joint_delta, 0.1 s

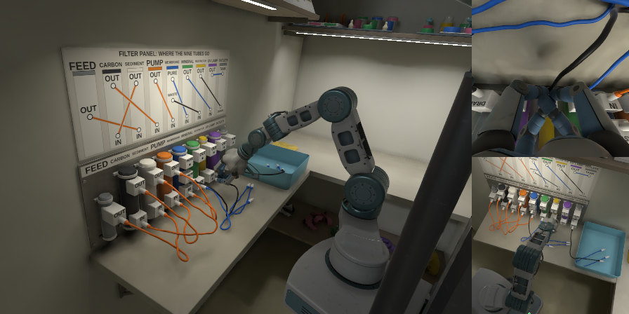R joints 64 -76 24 109 -4 11 -50, 643 -7 939, 56 20 -80, 29 86 42, 0, tips 0 -17 154, 12 0 154, 0 -15 132, 0 0 147. Torso joints 579. Base. Camera -102 664 1472, 64 -65 -40, -68 -72 8

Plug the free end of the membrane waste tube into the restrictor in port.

R498503503496500500500500t500527482i464500469m500500505r522500480 B500500500
